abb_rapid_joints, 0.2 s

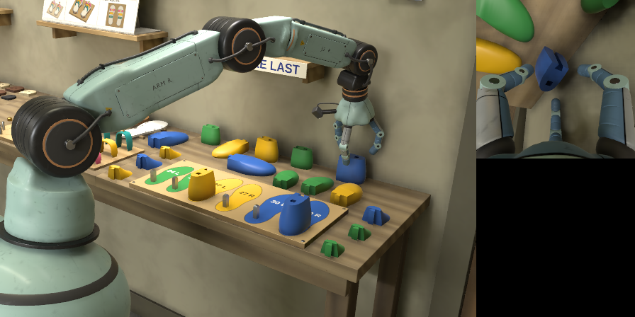R joints 20 55 40 9 64 -26, 676 -230 79, 22 1 -98, 97 6 22, 78, tips 0 -47 147, 41 24 147, -40 24 147. Torso joints 205. Base. Camera -596 -747 552, 77 53 -35, 57 -82 3
MoveAbsJ [20.1,54.9,40.1,9.1,63.9,-26.3], vmax, fine, tool0;
g_MoveTo 78.1;
Set_thumb [0.0,-47.2,147.0];
Set_index [40.7,23.6,146.7];
Set_middle [-40.5,23.6,146.5];
Set_torso [205.0];
Set_base [0.0,0.0,0.0];

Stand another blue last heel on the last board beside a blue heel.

MoveAbsJ [20.0,55.7,42.0,9.3,61.2,-26.7], vmax, fine, tool0;
g_MoveTo 78.7;
Set_thumb [0.0,-47.4,147.0];
Set_index [40.6,23.2,146.7];
Set_middle [-40.8,23.7,146.5];
Set_base [0.2,0.0,0.0];
